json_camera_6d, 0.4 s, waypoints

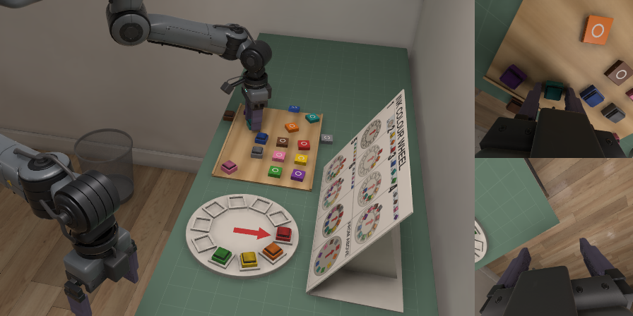R -211 225 823, -2 79 61, -53 51 -68, 94. L 46 -108 1477, -2 79 61, 28 59 -76, 46. Base. Camera 1641, 2 -79 -61
{"right": {"position": [-0.211, 0.225, 0.823], "rotation": [0.846, 0.338, -0.412, -0.532, 0.508, -0.677], "gripper": 0.094}, "left": {"position": [0.046, -0.108, 1.477], "rotation": [0.960, -0.155, 0.232, 0.278, 0.593, -0.756], "gripper": 0.046}, "base": [0.000, 0.000, 0.000]}

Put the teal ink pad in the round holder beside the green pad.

{"right": {"position": [-0.211, 0.225, 0.823], "rotation": [0.846, 0.338, -0.412, -0.532, 0.508, -0.677], "gripper": 0.094}, "left": {"position": [0.046, -0.108, 1.477], "rotation": [0.958, -0.160, 0.239, 0.287, 0.591, -0.754], "gripper": 0.020}, "base": [0.000, 0.000, 0.000]}
